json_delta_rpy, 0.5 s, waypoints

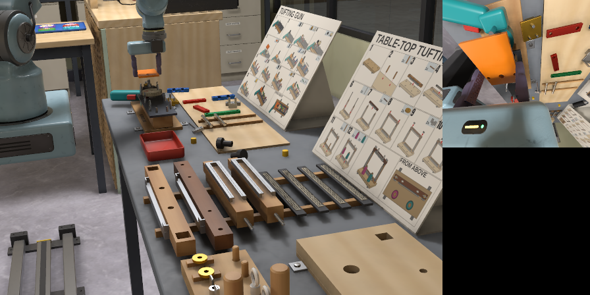R 441 320 863, 0 0 -100, 100 -1 0, 57. Base. Camera 177 -1373 1218, 24 91 -33, 96 -27 -4

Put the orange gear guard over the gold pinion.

{"arm": {"position": {"x": 0.0, "y": -0.1, "z": -6.2}, "rotation": {"roll": 0.2, "pitch": 0.0, "yaw": 0.0}, "grip": 0.66}, "base": {"forward": 0.0, "left": 0.2, "turn_left": 0.0}}
